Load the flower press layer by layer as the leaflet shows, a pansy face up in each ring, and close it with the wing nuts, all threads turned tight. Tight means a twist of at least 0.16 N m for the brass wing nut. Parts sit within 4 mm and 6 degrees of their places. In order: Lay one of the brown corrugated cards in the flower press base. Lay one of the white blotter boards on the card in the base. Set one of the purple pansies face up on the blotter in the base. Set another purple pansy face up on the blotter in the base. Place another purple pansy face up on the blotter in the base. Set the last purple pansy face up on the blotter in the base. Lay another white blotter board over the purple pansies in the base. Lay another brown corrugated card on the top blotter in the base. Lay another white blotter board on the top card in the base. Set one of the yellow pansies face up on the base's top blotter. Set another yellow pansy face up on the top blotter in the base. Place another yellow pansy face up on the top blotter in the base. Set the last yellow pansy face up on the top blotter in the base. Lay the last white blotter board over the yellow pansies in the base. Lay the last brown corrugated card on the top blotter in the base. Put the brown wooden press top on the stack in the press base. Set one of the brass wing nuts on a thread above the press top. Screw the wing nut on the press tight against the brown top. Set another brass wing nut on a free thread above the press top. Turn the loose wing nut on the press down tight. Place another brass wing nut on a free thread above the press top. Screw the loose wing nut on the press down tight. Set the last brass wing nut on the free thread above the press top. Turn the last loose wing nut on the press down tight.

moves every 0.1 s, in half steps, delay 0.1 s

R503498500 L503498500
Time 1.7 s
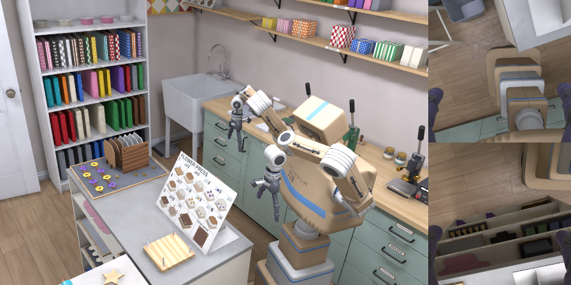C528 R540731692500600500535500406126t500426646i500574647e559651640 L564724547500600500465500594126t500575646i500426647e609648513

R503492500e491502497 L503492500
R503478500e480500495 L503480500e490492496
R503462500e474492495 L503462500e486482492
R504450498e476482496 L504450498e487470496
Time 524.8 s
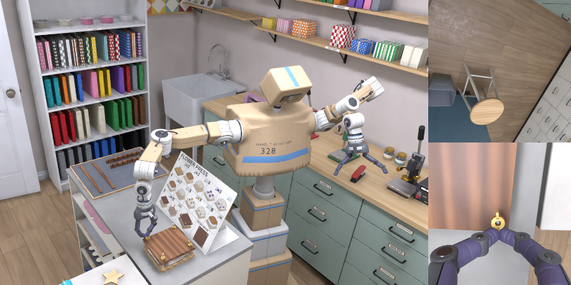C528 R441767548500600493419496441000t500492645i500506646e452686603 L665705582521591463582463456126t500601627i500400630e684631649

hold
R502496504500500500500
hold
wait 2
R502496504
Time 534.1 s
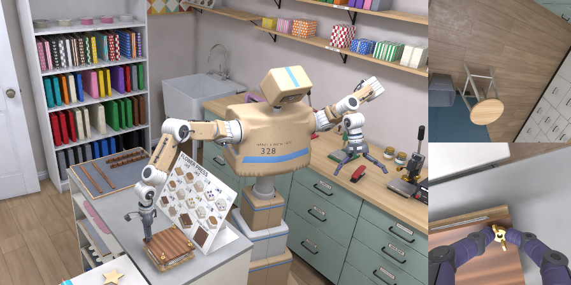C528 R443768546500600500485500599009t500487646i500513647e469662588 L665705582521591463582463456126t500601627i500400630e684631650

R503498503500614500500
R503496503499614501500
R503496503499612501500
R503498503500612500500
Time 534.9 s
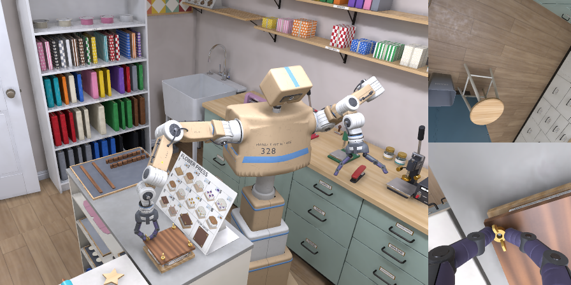C528 R444769546500600500599500515009t500487646i500512646e462668592 L665705582521591463582464456126t500601627i500400630e684631650

R501496501500612500500
R501496501500612500500
R501496501499616501500
R501496501499614501500
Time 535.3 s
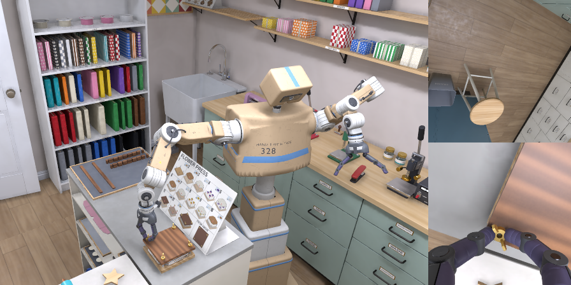C528 R444769546500600501578500438009t500487646i500512646e460673593 L665705582521591463582464456126t500601627i500400630e684631650

R501496501500614500500
R501496501500612500500
R501496501499614501500
R500496503499614501500
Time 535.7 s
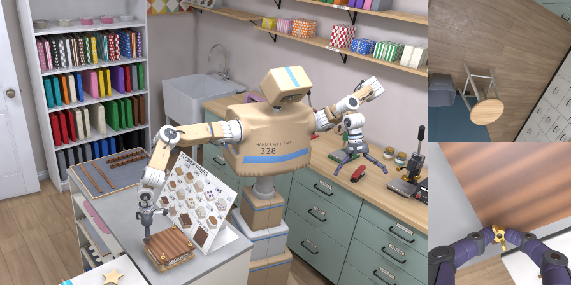C528 R444769546500600501495501400009t500487646i500512646e459677594 L665705582521591463582464456126t500601627i500400630e684631650

R502496504499612499500
R502496504500614500500
R500496503500586500500
R502496504499540501500
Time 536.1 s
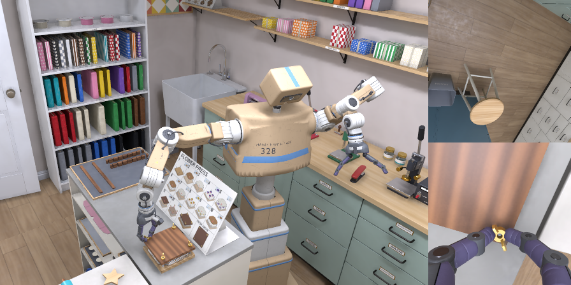C528 R444769546500600501432501427009t500487646i500512647e458679594 L665705582521591463582463456126t500601627i500400630e684631650

hold
hold
hold
R501496501500500500500
Rt500513495i500482492
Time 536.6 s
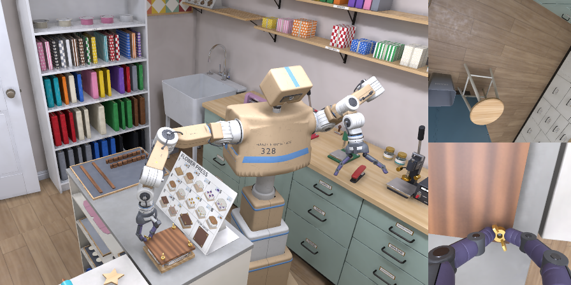C528 R444769546500600500425500433009t500487646i500513647e458679595 L665705582521591463582463456126t500601627i500400630e684631650

Rt500504498i500495498
R502496504t500499500i500501500
Rt500497500i500503500
Rt500495500i500505500
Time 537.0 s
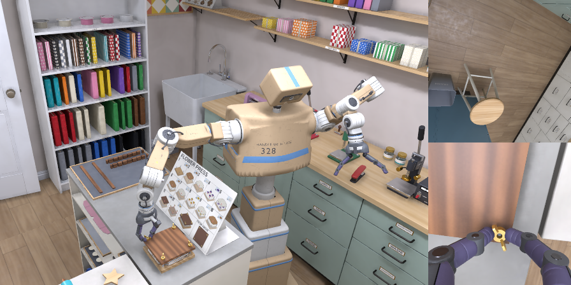C528 R444769546500600500425500433012t500485646i500514647e458679595 L665705582521591463582463456126t500601627i500400630e684631650

Rt500484499i500516499
Rt500483499i500514500
Rt500485499i500510500
Rt500497500i500503500
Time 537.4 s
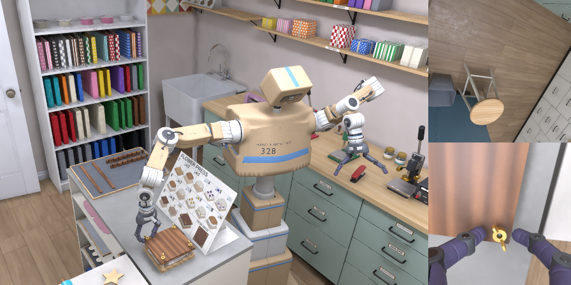C528 R444769546500600500425500433040t500470646i500527647e458679595 L665705582521591463582463456126t500601627i500400630e684631650

Rt500503500
hold
hold
R502496504500488500500
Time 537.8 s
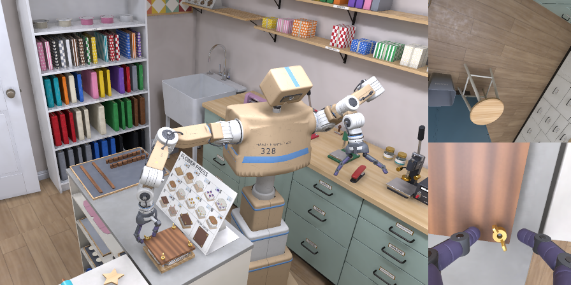C528 R444769546500600500425500433041t500470646i500528647e458679595 L665705582521591463582463456126t500601627i500400630e684631650

R502494504500446500500
R503492503500404500500
R502490504500384500500
R502492504500378500500
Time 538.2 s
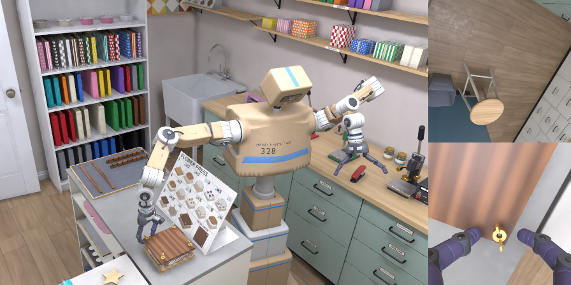C528 R444768546500600501464500407040t500471646i500528647e459677594 L665705582521591463582463456126t500601627i500400630e684631650

R502494504500378500500
R502496504500378500500
R502496504500382500500
R502494504500384500500
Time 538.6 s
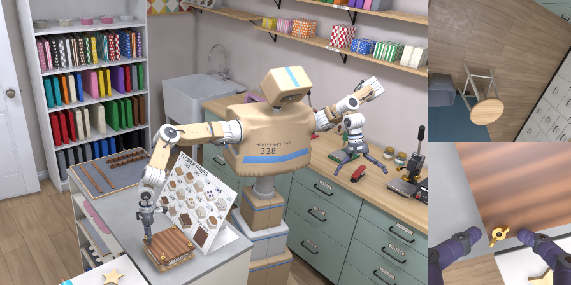C528 R444768546500600500541501409040t500471646i500528647e459675594 L665705582521591463582463456126t500601627i500400630e684631650

R500494503500384500500
R502496504500382500500
R502496504499382499500e508486494
R502496504499382499500
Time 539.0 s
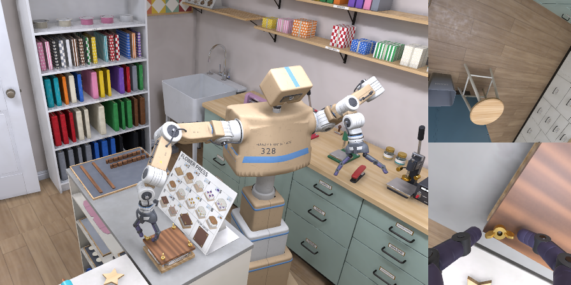C528 R444768546500600500595501470040t500471646i500528646e461671593 L665705582521591463582463456126t500601627i500400630e684631650

R502496504500384500500
R503496503499384501500
R503496503500386500500
R500494503500386500500
